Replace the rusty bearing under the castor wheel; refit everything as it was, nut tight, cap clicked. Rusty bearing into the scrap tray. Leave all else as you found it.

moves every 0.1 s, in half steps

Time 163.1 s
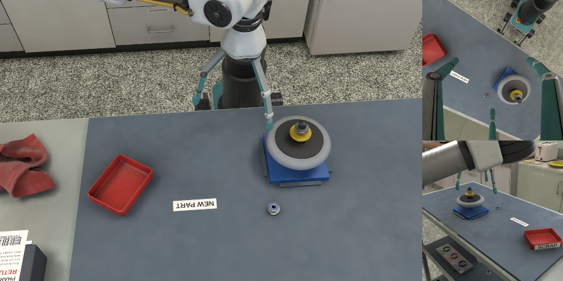C554 R510682408500600500600500509175t500404700i583548700m417548700e430624444

R502498504
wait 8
R503498501
R509498500500498500500t500506500i495497500m505497500
R519498497500494500500t500512500i490494500m510494500
R534498497500492500500t500512500i490494500m510494500
R548498494500490500500t500511500i491495500m509495500
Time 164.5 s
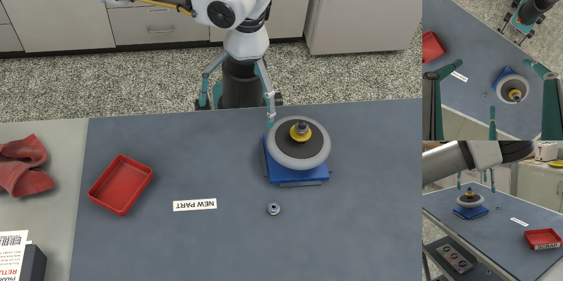C554 R512682408500600500599500511157t500415700i574542700m426542700e432624443

R564498491498488501500t500511500i490495500m510495500
R576500487498488501500t500511500i490495500m510495500
R584500485498488501500t500511500i491495500m509495500
R588500484500488500500t500511500i491494500m509494500
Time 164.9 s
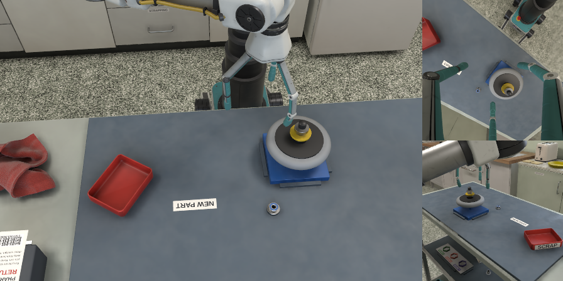C554 R523682405500600500598500518130t500429700i562536700m438536700e442623439

R590500485500486500500t500511500i491494500m509494500
R590504485500486500500t500511500i490494500m509494500
R587514486499488498500t500511500i490495500m510495500
R576524487499488498500t500511500i490494500m510495500
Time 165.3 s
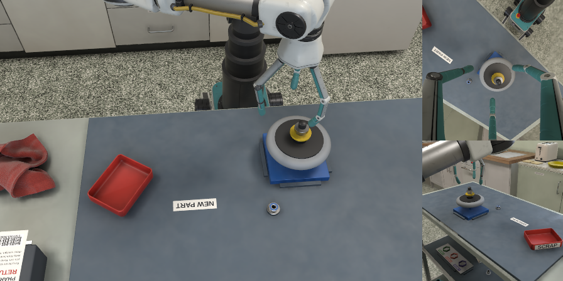C554 R538683402500600501597500525103t500443700i550529700m449529700e456623435

R554536491499488498500t500511500i490494500m510494500
R530542497498488501500t500512497i490494500m510494500
R512538501498488501500t500512487i490494491m510494492
R504530503497488499500t500512477i490494481m510494482
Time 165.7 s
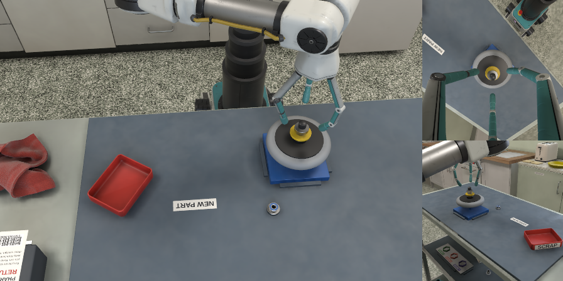C554 R544688401500600500595500531076t500457698i539523700m460523700e462626433

R501520502499486498500t500512473i490494471m510494472
R501512502500488500500t500511481i491495477m509495476
R501506502500490500500t500510491i491495487m509495486
Rt500499499i500500501m500500501
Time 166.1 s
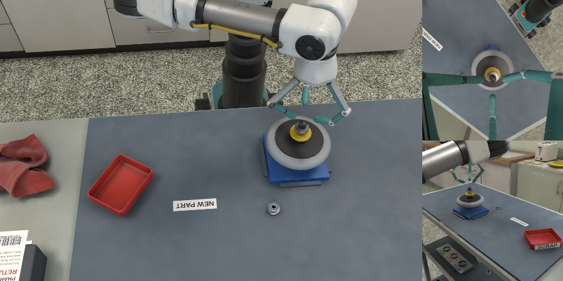C554 R544692401500600500593500538041t500474668i524513668m476514669e461628433

R502502504t500506497i492496496m508495496
Rt500501499i498499498m502499498
Rt500508497i492495494m508495494
Rt500500501i501500501m500500501
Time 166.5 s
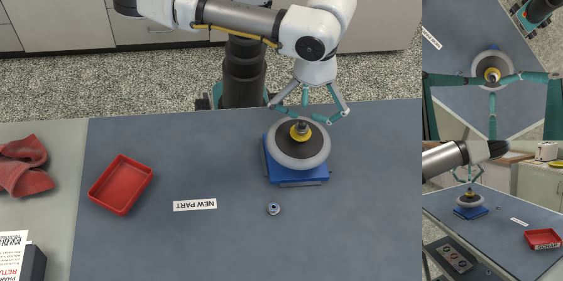C554 R544693401500600500592500539030t500478666i519511666m481511666e461628433

Rt500503499i496497499m505497499
Rt500498502i502502502m498501502
Rm498501501
hold
R504496505
hold
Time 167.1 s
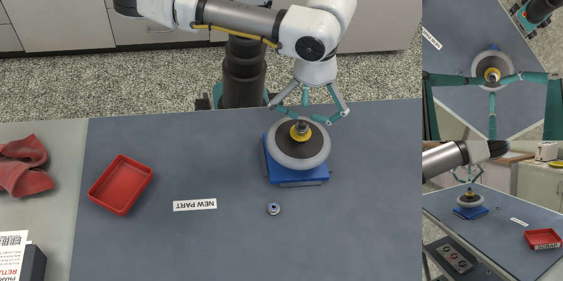C554 R544693401500600500592500539031t500478668i519511667m481511668e461628433

hold
hold
hold
R503510501
R504526500
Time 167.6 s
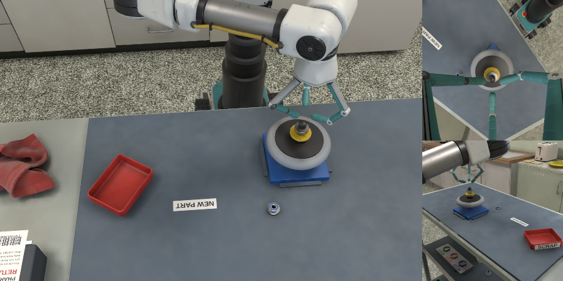C554 R545693401500600500592500539031t500478668i519511667m481511668e462628433

R504544500
R504552500
R503546501
R501534502
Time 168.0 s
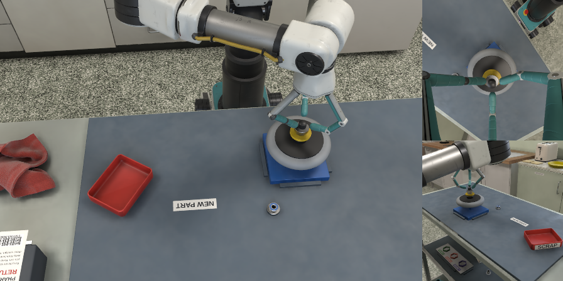C554 R545701401500600500592500539031t500478668i519511667m481511668e462632432

R501518502
hold
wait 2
Rt500503500i498498500m503499500
Rt500505500i496497500m505498500
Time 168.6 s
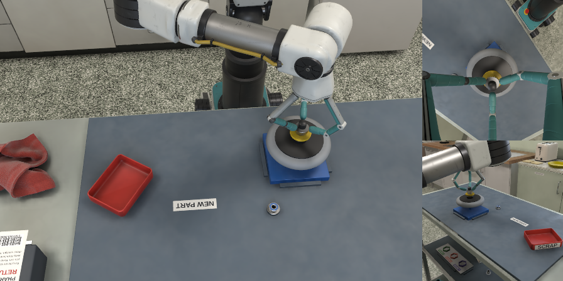C554 R545703401500600500592500539030t500479668i519511667m481511668e461633431

Rt500505500
Rt500505500i496498500m504497500
Rt500505500i496498500m504497500
Rt500505500i496498500m504497500
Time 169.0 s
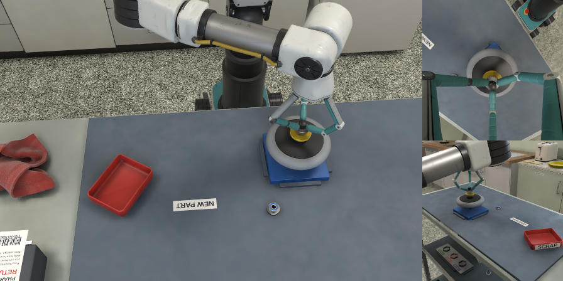C554 R545703401500600500592500539017t500485668i514508667m487507668e461633431

Rt500500499i496498500m504498500
Rt500499499i500499500m500500499
Rt500508495i493496496m507496495
Rt500515491i486492490m514492490
Rt500517490i483491489m517490489
